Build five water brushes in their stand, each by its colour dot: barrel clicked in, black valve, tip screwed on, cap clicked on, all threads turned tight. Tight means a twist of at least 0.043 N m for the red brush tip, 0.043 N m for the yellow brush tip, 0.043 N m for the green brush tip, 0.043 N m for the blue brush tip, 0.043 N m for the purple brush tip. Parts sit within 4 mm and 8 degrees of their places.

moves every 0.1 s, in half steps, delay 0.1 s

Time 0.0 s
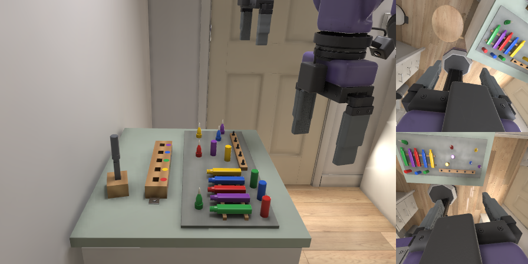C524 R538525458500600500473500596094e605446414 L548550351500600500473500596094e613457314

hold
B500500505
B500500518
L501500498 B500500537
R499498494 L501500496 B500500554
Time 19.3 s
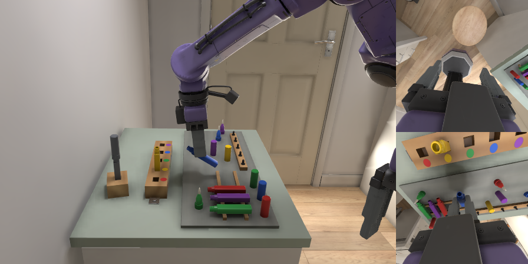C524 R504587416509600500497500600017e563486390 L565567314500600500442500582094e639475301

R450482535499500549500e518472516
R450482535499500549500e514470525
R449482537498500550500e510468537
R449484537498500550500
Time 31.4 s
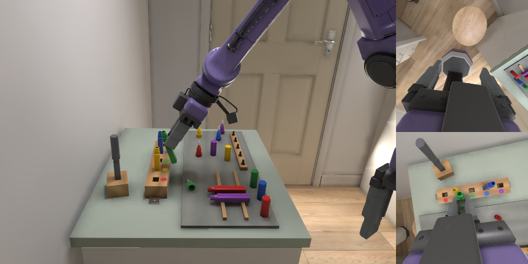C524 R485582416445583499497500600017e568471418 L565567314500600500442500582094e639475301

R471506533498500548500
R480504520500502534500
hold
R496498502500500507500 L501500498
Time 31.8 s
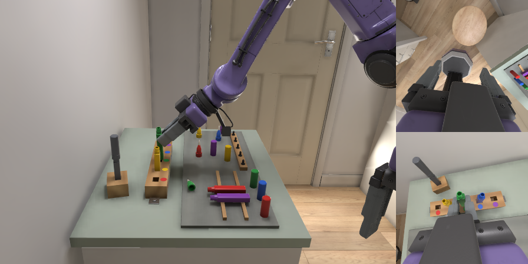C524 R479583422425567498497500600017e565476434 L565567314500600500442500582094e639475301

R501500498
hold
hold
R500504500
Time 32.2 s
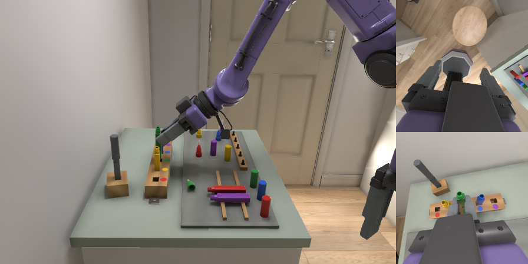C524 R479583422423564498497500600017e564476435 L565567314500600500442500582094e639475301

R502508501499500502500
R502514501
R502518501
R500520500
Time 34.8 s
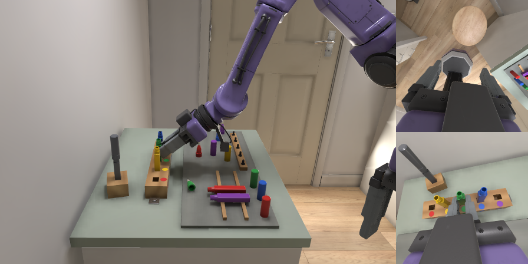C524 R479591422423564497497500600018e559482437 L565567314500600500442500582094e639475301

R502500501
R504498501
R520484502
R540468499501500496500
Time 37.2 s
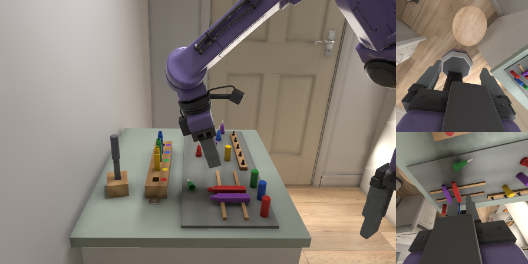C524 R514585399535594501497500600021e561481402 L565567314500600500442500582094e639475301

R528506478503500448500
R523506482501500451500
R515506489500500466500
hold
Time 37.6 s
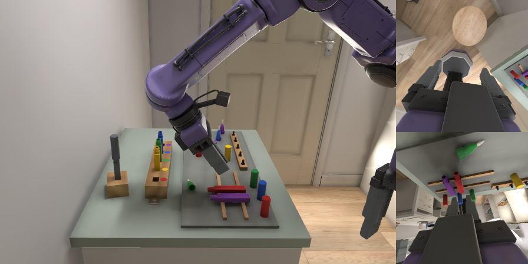C524 R518586395560580502497500600021e553491403 L565567314500600500442500582094e639475301

R503500500500500493500
hold
hold
hold
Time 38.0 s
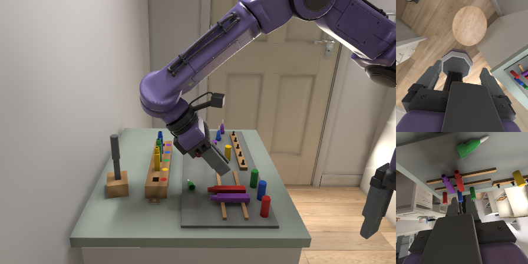C524 R518586395564577502497500600021e551495404 L565567314500600500442500582094e639475301

R500524500
R500548500
R501564498
R498564499
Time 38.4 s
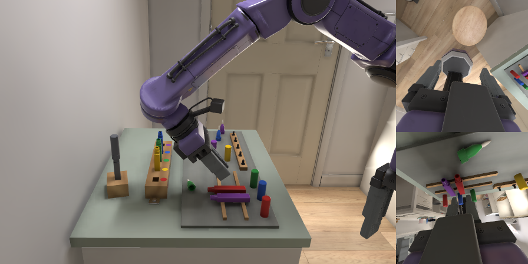C524 R518590395564577502497500600021e550497404 L565567314500600500442500582094e639475301

R498550499
R500536500
hold
hold
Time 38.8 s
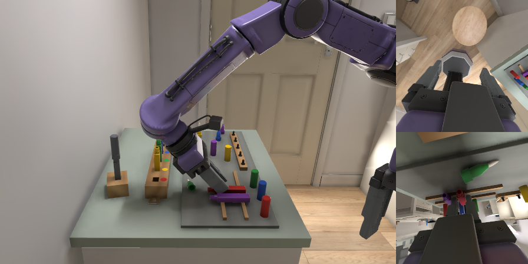C524 R518598395564577502497500600021e548503403 L565567314500600500442500582094e639475301

hold
R500502500500500500479
hold
hold
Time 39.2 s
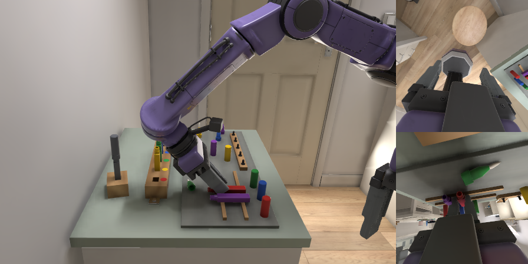C524 R518599395564577502497500600017e547504403 L565567314500600500442500582094e639475301

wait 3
R499484502500500507500
R494470501501500516500
R487460501499500529500e537430487
R479462502499500539500
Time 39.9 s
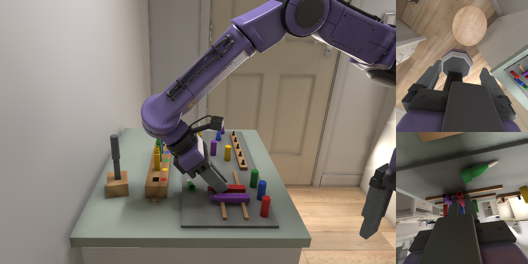C524 R518598395562578502497500600017e548501403 L565568314500600500442500582094e639475301

R469468502497500545500
R459472505498500548500
R454474506499500549500
R453474508499500549500
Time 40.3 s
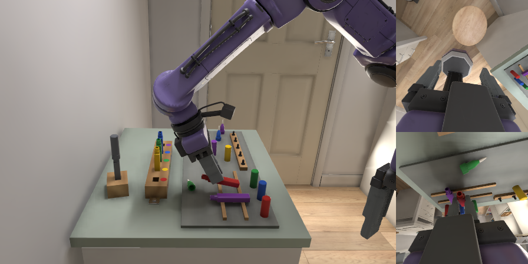C524 R514592395543590501497500600017e555490400 L565567314500600500442500582094e639475301

R452474505499500549500
R452476505499500549500
R452478505499500549500
R451480507499500549500
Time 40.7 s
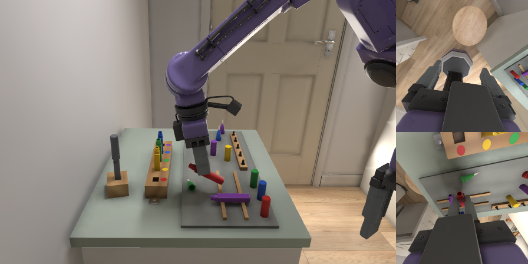C524 R506588396517599501497500600017e562482399 L565567314500600500442500582094e639475301

R451480507497500549500
R449480505497500549500
R449482505497500549500
R449484505499500549500
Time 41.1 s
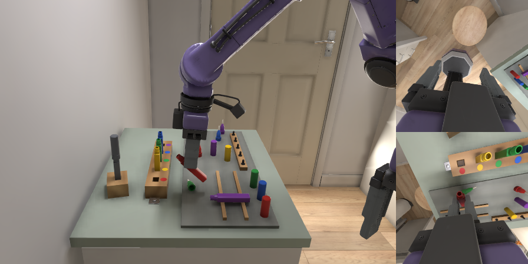C524 R498585397489599499497500600017e568476398 L565567314500600500442500582094e639475301

R449486505499500549500
R449486505499500549500
R452486505498500550500
R454490506498500550500
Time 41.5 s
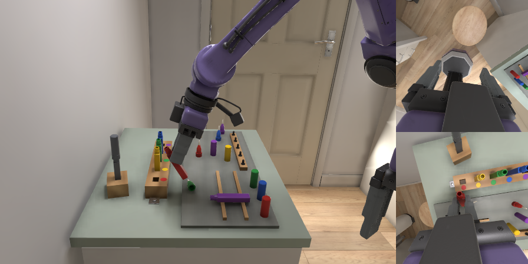C524 R489582398463593499497500600017e571474399 L565567314500600500442500582094e639475301

R459494505498500550500
R462498505499500549500
R470504503498500548500
R479508502499500546500e463518548
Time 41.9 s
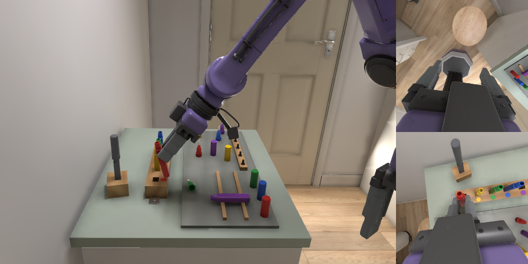C524 R482581399439579498497500600017e569473404 L565567314500600500442500582094e639475301

R487508501497500535500e470516538
Re482512522
hold
hold
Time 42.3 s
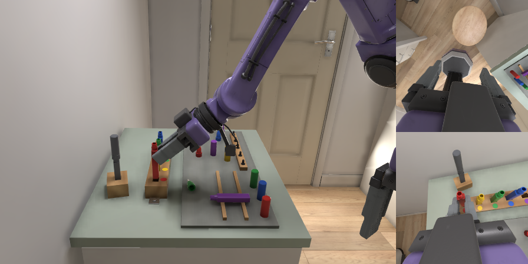C524 R480583399424565498497500600017e565475410 L565567314500600500442500582094e639475301

hold
hold
R499502502500502500500
R502508501
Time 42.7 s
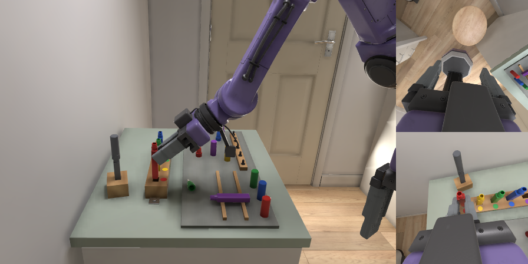C524 R480583399423564497497500600017e564476411 L565567314500600500442500582094e639475301

R502514501
R502518501
R500520500
R500518500
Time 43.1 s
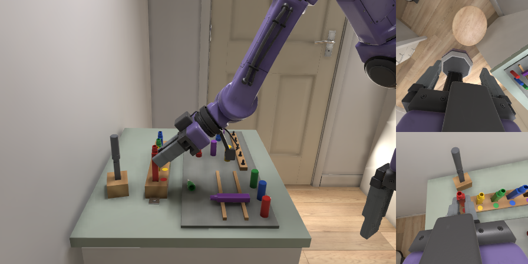C524 R480585399423564498498500600017e563477410 L565567314500600500442500582094e639475301

hold
hold
hold
R500514500
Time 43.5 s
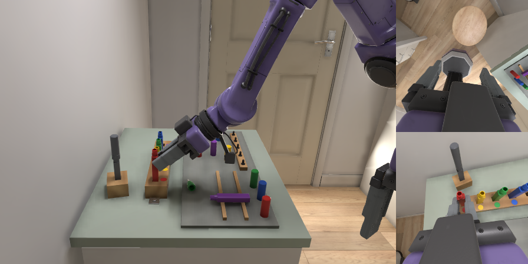C524 R480587399423564498498500600017e562478410 L565567314500600500442500582094e639475301

R500526500
R500538500
R500540500500500497500
R500534500
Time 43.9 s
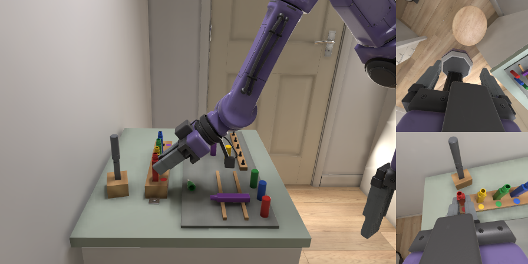C524 R480589399423563498498500600017e560480410 L566567314500600500442500582094e639475301

R497524500
R500506500500500497500
R500496500
R500494500498500499500
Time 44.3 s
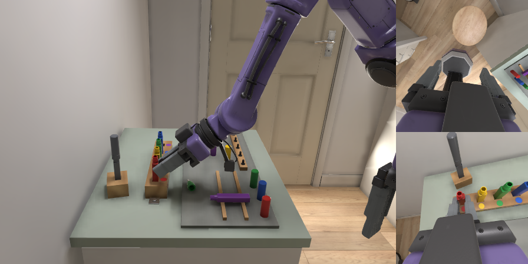C524 R480591399422563498498500600017e559482410 L566567314500600500442500582094e639475301

hold
hold
hold
hold
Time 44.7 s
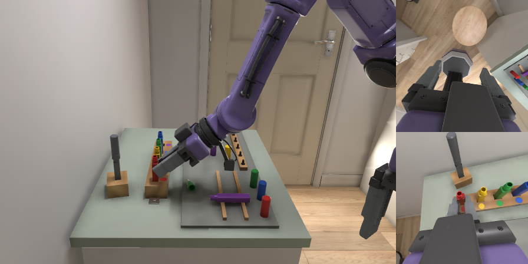C524 R480591399423564498498501600017e559481410 L565567314500600500442500582094e639475301

R503494500502500501510
R503494500502500501509
R503496500
hold
R502500501
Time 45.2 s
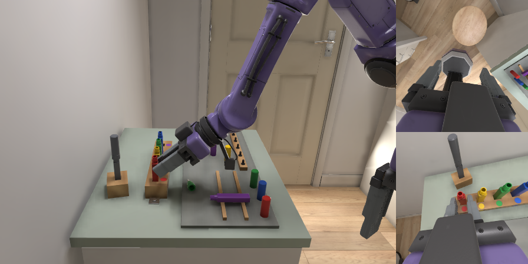C524 R480590399423564498498500600026e560481410 L565567314500600500442500582094e639475301

R519484501
R539468501500500497500
R551462497500500483500
R549468493501500468500
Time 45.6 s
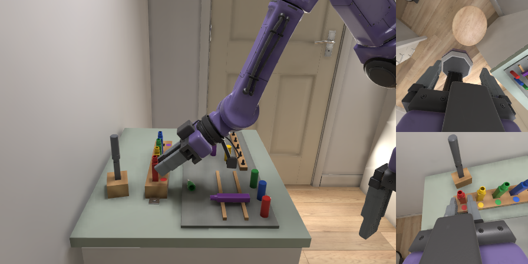C524 R482588399423564498498500600026e562478410 L565568314500600500442500582094e639475301

R544480490501500454500
R542490486502500450500
R543494484500500448500
R544496483502498450500
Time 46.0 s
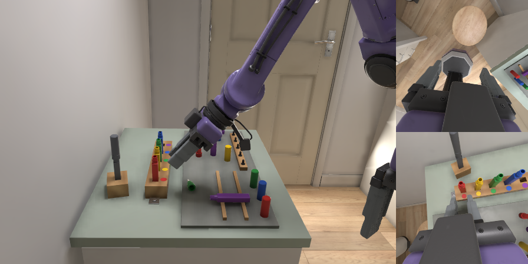C524 R490584398437578498498500600026e571472406 L565567314500600500442500582094e639475301

R544496483502498450500
R546498484503500448500
R546502484501500447500
R546502484501500447500
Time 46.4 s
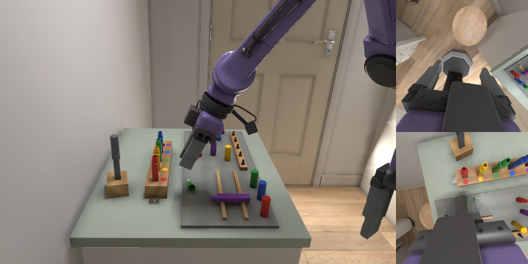C524 R497584396461592499497500600026e575472396 L565567314500600500442500582094e639475301

R545502485503500448500
R545502485503500448500
R545502485502500450500
R544504483500500448500
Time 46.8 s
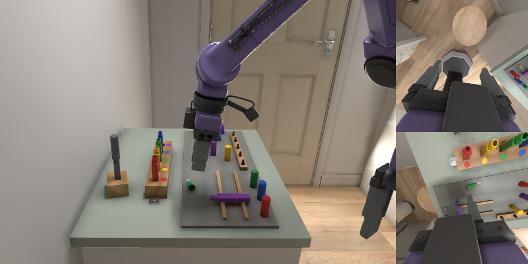C524 R504584393490599500498500600026e574475393 L565567314500600500442500582094e639475301

R544504483500500448500
R543504484503498448500
R540504485502498450500
R539504486502498450500
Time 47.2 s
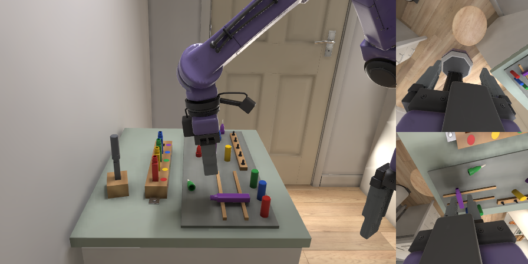C524 R511584390518598500498500600026e567479394 L565567314500600500442500582094e639475301

R533504489502500450500
R530506489502500450500
R526506491503500448500
R523506492501500451500
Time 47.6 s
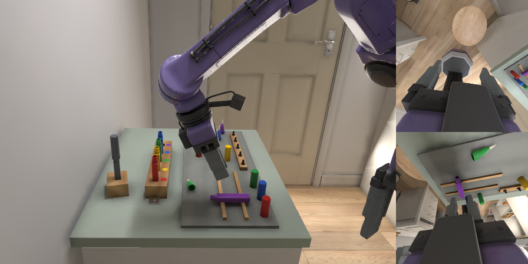C524 R517585388545589501497500600026e559486397 L565567314500600500442500582094e639475301

R515504496501500464500
R508502499500500480500
R503500500
hold
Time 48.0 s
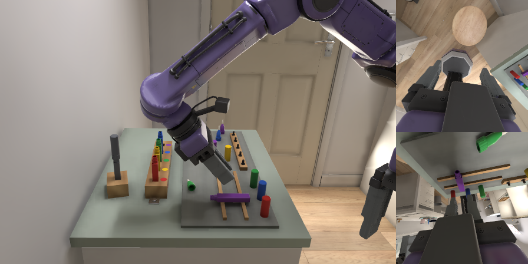C524 R519586387564577502497500600026e552495399 L565567314500600500442500582094e639475301

hold
hold
R500526500
R500548500
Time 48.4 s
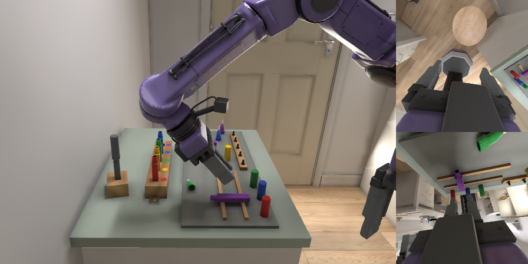C524 R520586387564577502497500600026e552496400 L565567314500600500442500582094e639475301

R500566500
R500566500
R500552500
R500536500e494524488
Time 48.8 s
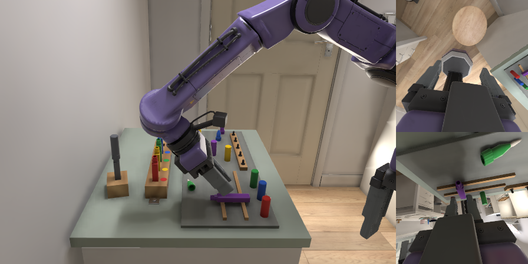C524 R519594387564576502497500600026e550501399 L565567314500600500442500582094e639475301

R500518500
R500508500
hold
R500500500500500500474
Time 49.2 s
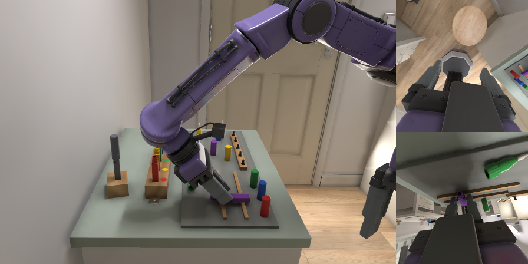C524 R519599387564577502497500600026e549504397 L565567314500600500442500582094e639475301

hold
hold
hold
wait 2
R496482505500500507500
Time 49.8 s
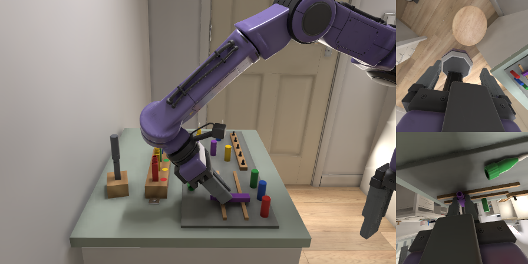C524 R519599387564577502497500600017e549505397 L565567314500600500442500582094e639475301

R492466511500500517500
R480456528499500529500
R471460543499500539500
R461466558500500544500
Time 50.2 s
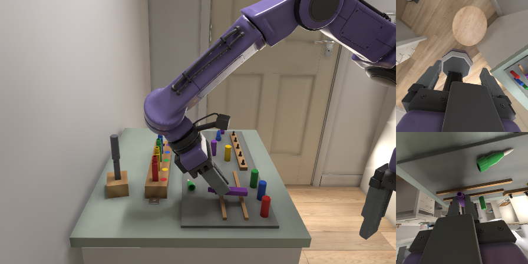C524 R518594389556583501497500600017e551499397 L565567314500600500442500582094e639475301

R453472565499500549500
R451474568499500549500
R451476568499498549500
R453478569499498549500
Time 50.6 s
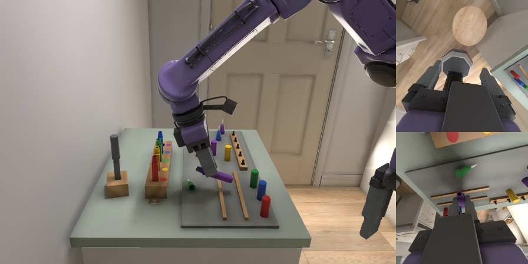C524 R511590398536593501498500600017e558487399 L565567314500600500442500582094e639475301

R453478569499500549500
R451480568498500548500e532460521
R451480568499500549500
R451482568499500549500
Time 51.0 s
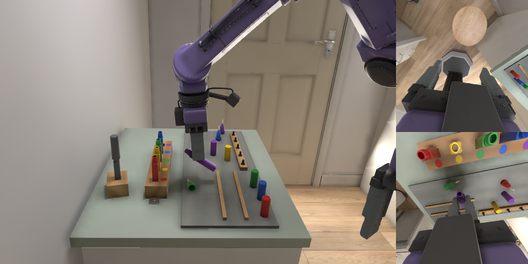C524 R503586411506600500497500600017e563479403 L565567314500600500442500582094e639475301

R451482568499500549500
R451484568499500549500
R451484571499500549500
R450486570499500549500
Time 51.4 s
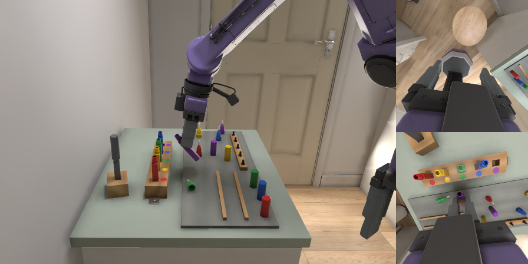C524 R495584422479598499497500600017e567474409 L565567314500600500442500582094e639475301

R451486571499500549500
R450488570498500550500
R450490570497500549500
R451492568497502549500
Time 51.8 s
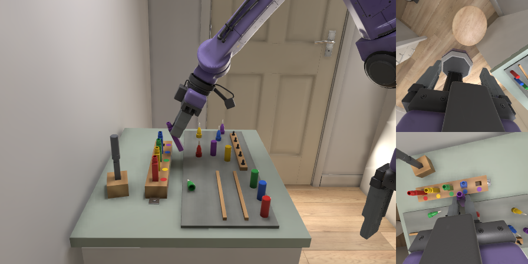C524 R487582433453589499497500600017e568471424 L565567314500600500442500582094e639475301

R456498565499502549500
R464504553499502549500e512548637
R472510539501500547500e504550601
R483508520497500535500e498536555
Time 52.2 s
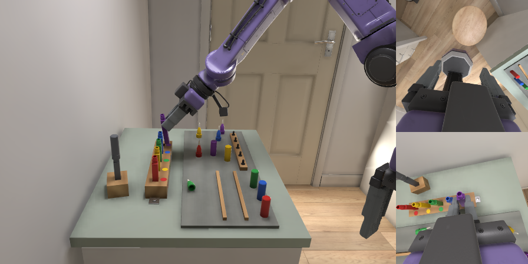C524 R480582444432573499497499600017e571476448 L565567314500600500442500582094e639475301

Re495520524
hold
hold
hold
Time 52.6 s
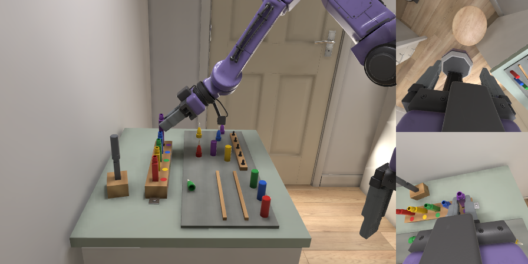C524 R478582445423564498497500600017e571480455 L565567314500600500442500582094e639475301

hold
R500504500
R502510501
R502516501e490508497
R502518501e487508493
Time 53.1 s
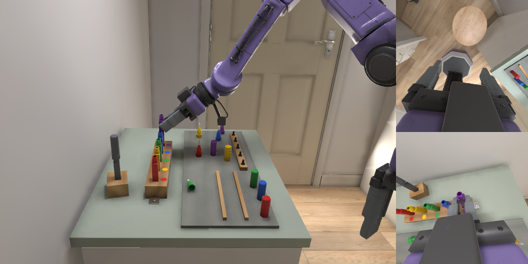C524 R478583445424564498497500600017e570481456 L565567314500600500442500582094e639475301

R500518500e485508489
R500518500e486508492
Re489506495
hold
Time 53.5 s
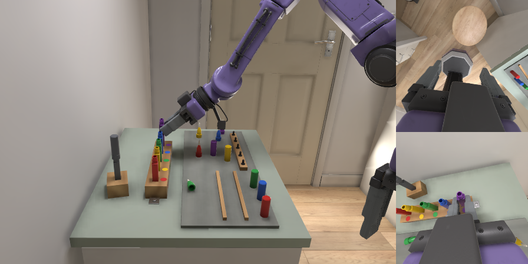C524 R478586445424564498497501600017e568482455 L565567314500600500442500582094e639475301

hold
R500502500500500500500
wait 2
R500514500e490506493
R500526500e481512486
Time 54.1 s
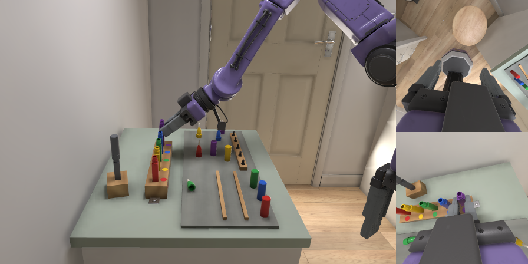C524 R478587445423564498497500600017e567482454 L565567314500600500442500582094e639475301

R500538500e471516479
R499546502501500496500e469520478
R499536502e477514481
hold
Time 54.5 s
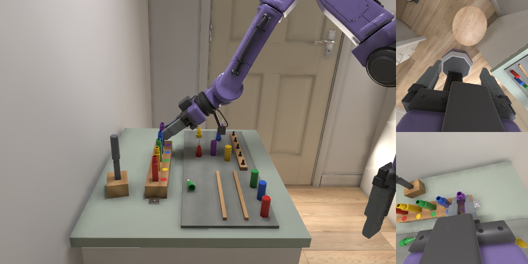C524 R478589445422562498497500600017e565484452 L566567314500600500442500582094e639475301

R499522502499500494500
R499504502
R502496501500500500500
hold
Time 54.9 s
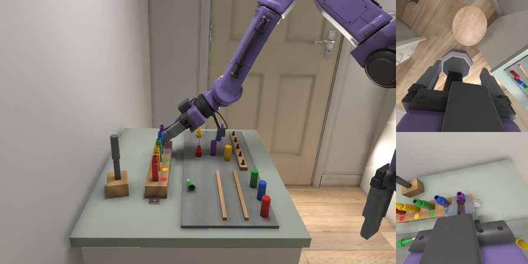C524 R478591445423564498497500600017e564484451 L565568314500600500442500582094e639475301

hold
R500496500500500500500
hold
hold
hold
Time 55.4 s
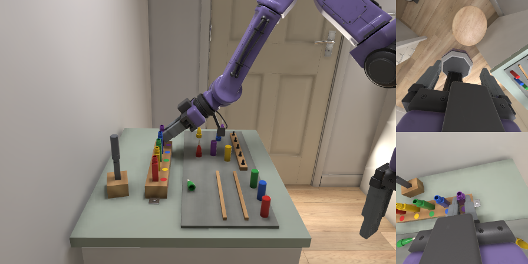C524 R478591445423564498497500600017e564484451 L565567314500600500442500582094e639475301

R502496501502500501510
R502496501502500501509
hold
hold
